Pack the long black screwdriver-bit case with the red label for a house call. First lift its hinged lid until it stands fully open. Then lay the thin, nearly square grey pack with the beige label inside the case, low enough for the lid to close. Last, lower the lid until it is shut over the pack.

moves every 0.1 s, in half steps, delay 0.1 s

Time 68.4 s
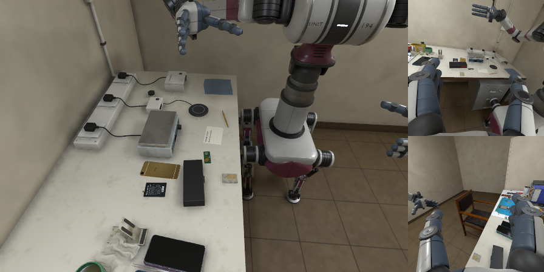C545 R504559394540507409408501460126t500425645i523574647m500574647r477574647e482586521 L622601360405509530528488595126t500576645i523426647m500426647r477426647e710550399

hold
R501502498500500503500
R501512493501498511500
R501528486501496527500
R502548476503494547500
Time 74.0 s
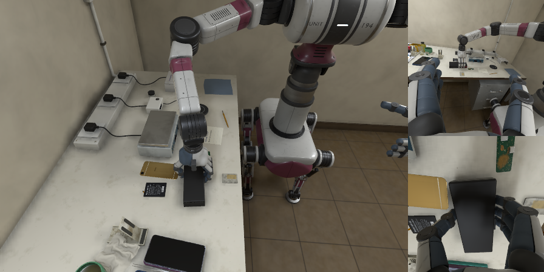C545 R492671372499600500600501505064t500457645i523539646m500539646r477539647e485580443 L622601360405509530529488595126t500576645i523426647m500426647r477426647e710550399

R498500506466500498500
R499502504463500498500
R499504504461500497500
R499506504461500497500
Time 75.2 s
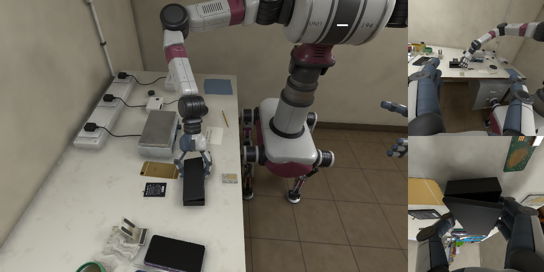C545 R492670373503586449600500506064t500458645i523539646m500539647r477533646e475578468 L622601360405509530529488595126t500576645i523426647m500426647r477426647e710550399

R500500500t500479498i500518499m500518499r500499500
Rt500473496i500518499m500518499r500499500
Rt500473495i500516498m500511499
Rt500493499i500499500m500498500
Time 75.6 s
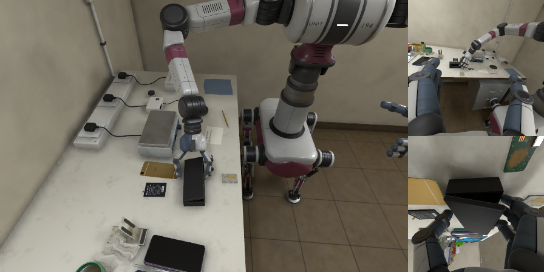C545 R492670373503586449600500506097t500440643i523556646m500556647r477534647e475578468 L622601360405509530528488595126t500576645i523426647m500426647r477426647e710550399

Rt500505502i500493501m500493501
Rt500510503i500491501
Ri500494501m500496500
hold
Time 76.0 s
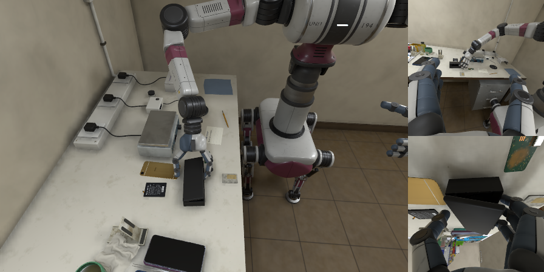C545 R492670373503586449600500506092t500441644i523551646m500551647r477534647e475578468 L622601360405509530528488595126t500576645i523426647m500426647r477426647e710550399

hold
hold
R497488500t500501500
R494476501
R490468500
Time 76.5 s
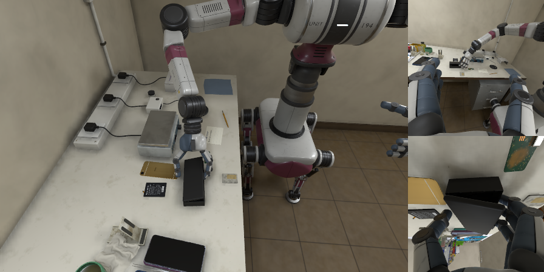C545 R492670373503586449600500506088t500443645i523549647m500549647r477534647e475578469 L622601360405509530528488595126t500576645i523426647m500426647r477426647e710550399

R487468497
R483468499
R478466498
R473468498
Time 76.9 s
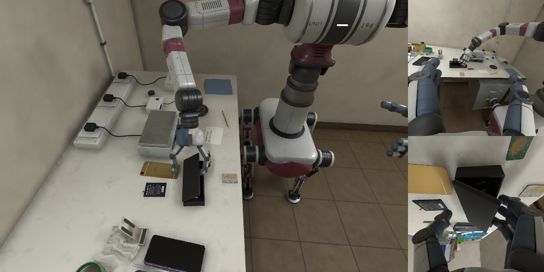C545 R489663373503586449600500506088t500444645i523549647m500549647r477534647e474575471 L622601360405509530529488595126t500576645i523426647m500426647r477426647e710550399

R467472499
R460476498
R456482497
R456490497
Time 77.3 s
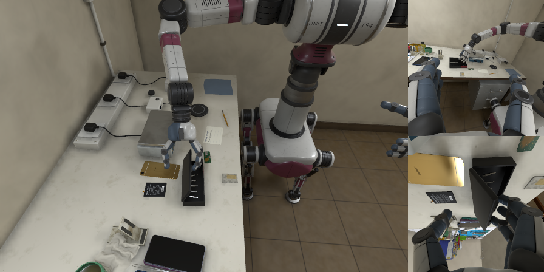C545 R483657372503586449600500506088t500444645i523549647m500549647r477534647e473574474 L622601360405509530528488595126t500576645i523426647m500426647r477426647e710550399

R456496497
R461500497
R468504497
R483504499
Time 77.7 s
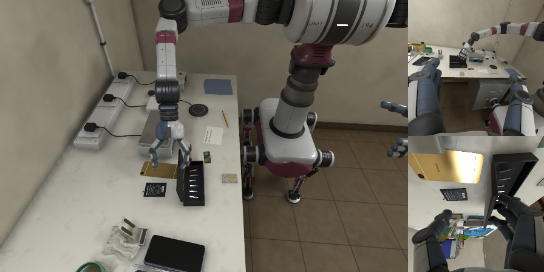C545 R473655372503586449600500506088t500444645i523549647m500549647r477534647e473573475 L622601360405509530528488595126t500576645i523426647m500426647r477426647e710550399

hold
hold
hold
Rt500497501i500508500m500503501r500508502
Rt500493502i500521498m500512502r500530501
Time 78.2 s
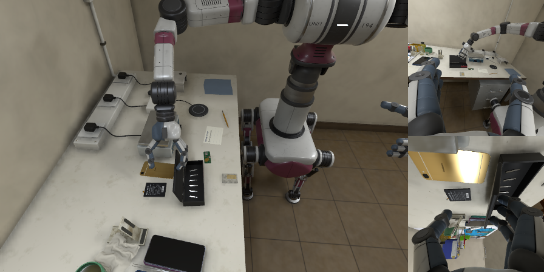C545 R471656372503586449600500506088t500444645i523549647m500549647r477534647e473574474 L622601360405509530528488595126t500576645i523426647m500426647r477426647e710550399

Rt500487502i500543489m500519501r500546495
Rt500484500i500540486m500519499r500555482
Rt500490499i500526488m500513498r500534486
Rt500493499i500511493r500518490
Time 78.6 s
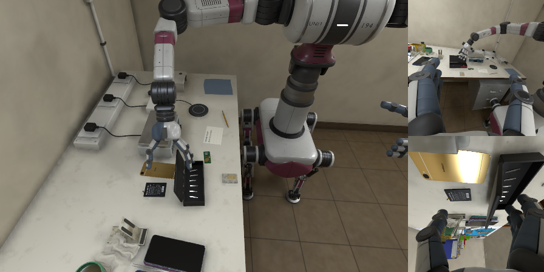C545 R471656372503586449600500506119t500432647i523588639m500568648r477580643e473574474 L622601360405509530528488595126t500576645i523426647m500426647r477426647e710550399

Rt500497499i500507495r500509494
Rt500497499i500506496r500507494
R500498500500502500500t500503499m500496500
R510488500501510498500t500511500m500488500r500502498
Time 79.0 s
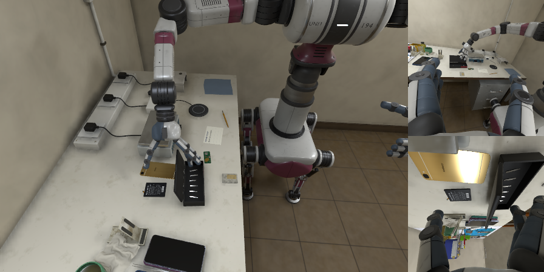C545 R471656372503586449600500506126t500426645i523602630m500574647r477601631e473574474 L622601360405509530528488595126t500576645i523426647m500426647r477426647e710550399

R526474500504518495500t500511500m500489500
R544456500508532491500t500510499m500490499
R557442500513544487500t500507499m500490499e501496496
R565438499514550486500t500506500m500489500
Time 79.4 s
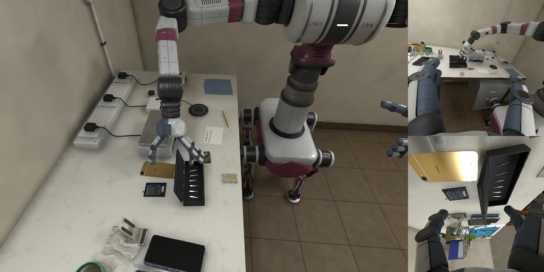C545 R476651372499587451600497492106t500437646i523602630m500561647r477600632e473572475 L622601360405509530529488595126t500576645i523426647m500426647r477426647e710550399

R572444500515554484500t500506500m500488500
R577454498515558484500t500507500m500488497
R578470497517558486500t500508500m500488493
R579484495517556486500t500508499m500487486
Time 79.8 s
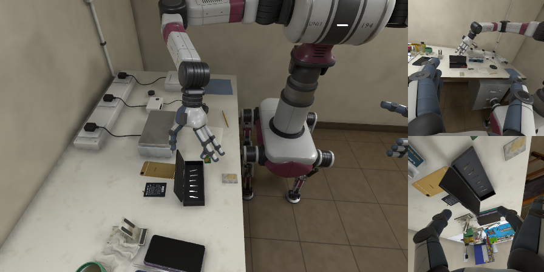C545 R491639372491592463588489453085t500444645i523602630m500546646r477600632e474571469 L622601360405509530529488595126t500576645i523426647m500426647r477426647e710550399

R579494495515556484500t500509499m500493491
R581498496515558484500t500509496m500496493e524504429
R581498496515558484500t500510493m500498496e526506433
R576506495515556484500t500509490
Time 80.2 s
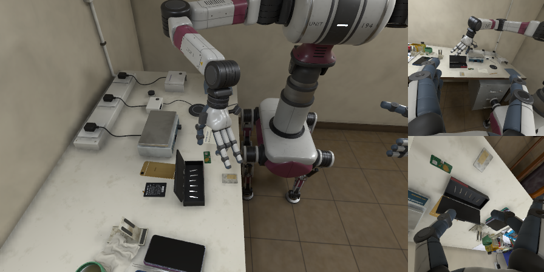C545 R510636372489597480555489417061t500455643i523602630m500533633r477600632e480571451 L622602360405509530528488595126t500576645i523426647m500426647r477426647e710550399

R568518496515554484500t500507491
R551546498513548487500
R533570498509538489500t500502495
R514582499508528491500t500502496e514536483
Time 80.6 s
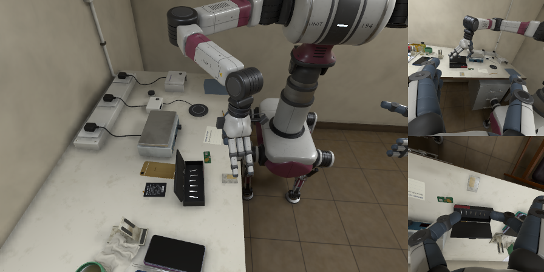C545 R522641371493599493523494403050t500464633i523602630m500532631r477600632e484572442 L622601360405509530528488595126t500576645i523426647m500426647r477426647e710550399

R503586500505520494500t500503501i500500499m500494498r500502498e512538489
R500584500504518495500t500499502i500501499m500500499r500503497e510536490
R500580500504516495500t500501500m500499500
R500564500503512497500t500500498m500503501
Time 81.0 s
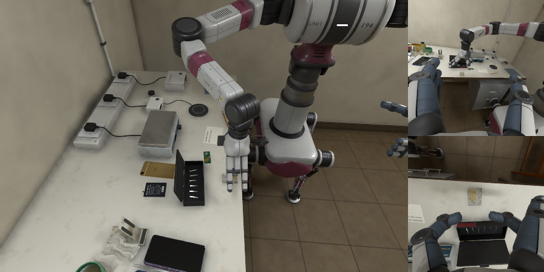C545 R525659371498600498505499400046t500466632i523600632m500529630r477599632e488580438 L622601360405510530528488595126t500576645i523426647m500426647r477426647e710550399

R500542500500508497500i500503497r500504496
R499522502t500500498
R498506499500502500500t500500499i500503497
hold
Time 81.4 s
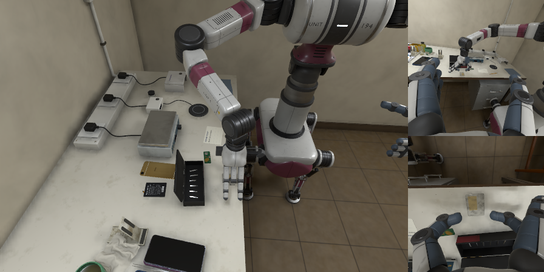C545 R524669371500600500498500400048t500466630i523600631m500532631r477600632e489584437 L622601360405510530528488595126t500576645i523426647m500426647r477426647e710550399

hold
R500514500
R500530500500502500500
R500536500
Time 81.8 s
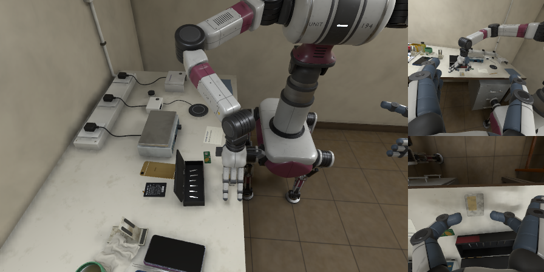C545 R524670371499600500497500400048t500466629i523600631m500532631r477600632e489584437 L622601360405509530528488595126t500576645i523426647m500426647r477426647e710550399

R500534500
R500526500e504518501
R499518502
hold
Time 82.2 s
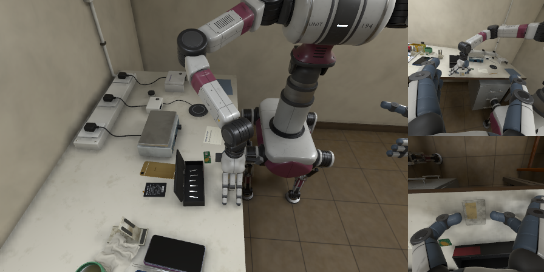C545 R524677371499600500497500400048t500466629i523600631m500532631r477600632e491587436 L622601360405509530528488595126t500576645i523426647m500426647r477426647e710550399

Ri500503498r500505495
Ri500503497r500506495
Ri500502498
Rt500504500m500496500r500502498
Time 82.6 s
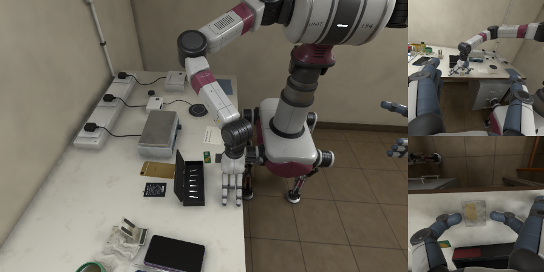C545 R524678371499600500497500400048t500466629i523602630m500532630r477601630e491588436 L622601360405509530528488595126t500576645i523426647m500426647r477426647e710550399

Rr500499501
Rm500495500
R500504500t500506501m500496501
Rm500496501
